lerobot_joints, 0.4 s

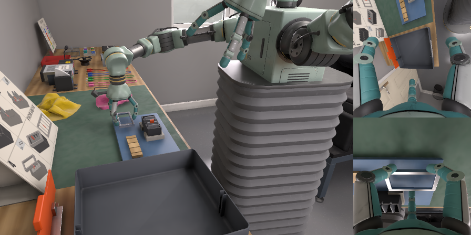R joints 78 22 -88 73 -131 101 -51, 584 -128 49, 0 0 -100, -32 -95 0, 76, tips 0 -45 146, 38 21 146, -43 24 147. L joints 3 122 38 141 -79 79 -115, 308 249 394, 40 -16 -90, -85 -43 -30, 142, tips 0 82 147, 71 -41 147, -71 -41 147. Torso joints 406. Base. Camera 489 844 513, -12 -89 -44, -99 13 1
{"right_j1.pos": 78.3, "right_j2.pos": 22.1, "right_j3.pos": -88.2, "right_j4.pos": 72.9, "right_j5.pos": -131.0, "right_j6.pos": 101.1, "right_j7.pos": -51.3, "right_grip.pos": 53, "right_thumb_x.pos": 0.0, "right_thumb_y.pos": -45.4, "right_thumb_z.pos": 146.3, "right_index_x.pos": 37.8, "right_index_y.pos": 20.8, "right_index_z.pos": 146.0, "right_middle_x.pos": -43.1, "right_middle_y.pos": 24.3, "right_middle_z.pos": 146.6, "left_j1.pos": 3.5, "left_j2.pos": 121.8, "left_j3.pos": 38.0, "left_j4.pos": 141.1, "left_j5.pos": -79.0, "left_j6.pos": 79.5, "left_j7.pos": -114.6, "left_grip.pos": 100, "left_thumb_x.pos": 0.0, "left_thumb_y.pos": 82.0, "left_thumb_z.pos": 146.6, "left_index_x.pos": 71.1, "left_index_y.pos": -41.0, "left_index_z.pos": 146.5, "left_middle_x.pos": -71.1, "left_middle_y.pos": -41.0, "left_middle_z.pos": 146.5, "t1.pos": 405.7, "forward.pos": 0.0, "left.pos": 0.0, "turn_left.pos": 0.0}

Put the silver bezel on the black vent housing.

{"right_j1.pos": 83.2, "right_j2.pos": 23.1, "right_j3.pos": -88.4, "right_j4.pos": 77.0, "right_j5.pos": -129.3, "right_j6.pos": 105.6, "right_j7.pos": -50.5, "right_grip.pos": 51, "right_thumb_x.pos": 0.0, "right_thumb_y.pos": -45.8, "right_thumb_z.pos": 146.3, "right_index_x.pos": 36.0, "right_index_y.pos": 22.6, "right_index_z.pos": 145.9, "right_middle_x.pos": -37.8, "right_middle_y.pos": 21.4, "right_middle_z.pos": 146.4, "left_j1.pos": 3.4, "left_j2.pos": 121.8, "left_j3.pos": 38.0, "left_j4.pos": 141.1, "left_j5.pos": -79.0, "left_j6.pos": 79.5, "left_j7.pos": -114.6, "left_grip.pos": 100, "left_thumb_x.pos": 0.0, "left_thumb_y.pos": 82.0, "left_thumb_z.pos": 146.6, "left_index_x.pos": 71.1, "left_index_y.pos": -41.1, "left_index_z.pos": 146.5, "left_middle_x.pos": -71.1, "left_middle_y.pos": -41.0, "left_middle_z.pos": 146.5, "t1.pos": 405.7, "forward.pos": 0.0, "left.pos": 0.1, "turn_left.pos": 0.0}
